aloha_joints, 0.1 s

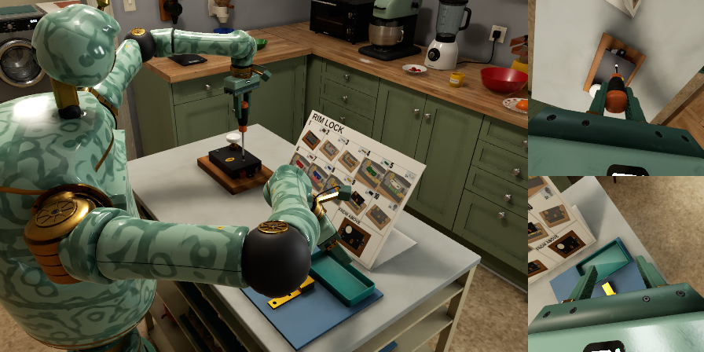R joints 106 36 -109 112 -147 81 -116, 541 -142 173, 58 1 -81, 0 -100 -1, 70. L joints -47 116 50 84 140 -105 -9, 472 465 242, -1 -1 -100, -84 -55 1, 28. Torso joints 386. Base. Camera 188 -811 797, 23 82 -52, 96 -27 0
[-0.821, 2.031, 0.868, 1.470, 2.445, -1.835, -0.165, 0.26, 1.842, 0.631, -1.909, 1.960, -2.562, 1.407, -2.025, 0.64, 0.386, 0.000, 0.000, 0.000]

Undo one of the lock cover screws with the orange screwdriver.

[-0.874, 2.011, 0.952, 1.477, 2.427, -1.873, -0.621, 0.00, 1.843, 0.632, -1.909, 1.961, -2.562, 1.407, -2.026, 0.64, 0.386, 0.000, 0.000, 0.000]
